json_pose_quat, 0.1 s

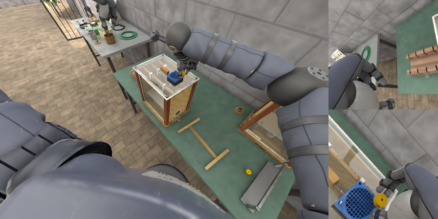R 551 96 1080, 0 -1 -100, 97 -26 0, 26, tips 14 26 124, 24 67 125, 6 66 125, -10 43 58, -21 40 53. L 548 440 1223, 0 31 -95, -100 0 0, 16, tips 15 -25 124, 16 -68 126, 6 -43 74, -10 -40 66, -21 -39 59. Base. Head 21 56. Camera 116 26 1420, 52 20 -83, 36 -93 0
{"right": {"position": [0.551, 0.096, 1.080], "rotation": [0.002, 0.792, 0.610, -0.002], "gripper": 0.026, "thumb": [0.014, 0.026, 0.124], "index": [0.024, 0.067, 0.125], "middle": [0.006, 0.066, 0.125], "ring": [-0.010, 0.043, 0.058], "little": [-0.021, 0.040, 0.053]}, "left": {"position": [0.548, 0.440, 1.223], "rotation": [0.114, -0.697, 0.699, 0.112], "gripper": 0.016, "thumb": [0.015, -0.025, 0.124], "index": [0.016, -0.068, 0.126], "middle": [0.006, -0.043, 0.074], "ring": [-0.010, -0.040, 0.066], "little": [-0.021, -0.039, 0.059]}, "base": [0.000, 0.000, 0.000], "head": [0.365, 0.985]}

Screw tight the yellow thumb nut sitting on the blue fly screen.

{"right": {"position": [0.552, 0.097, 1.081], "rotation": [0.002, 0.792, 0.611, -0.002], "middle": [0.006, 0.067, 0.125], "ring": [-0.010, 0.040, 0.063], "little": [-0.021, 0.039, 0.055]}, "left": {"index": [0.015, -0.068, 0.126], "middle": [0.006, -0.043, 0.073], "little": [-0.021, -0.039, 0.060]}, "head": [0.363, 0.984]}
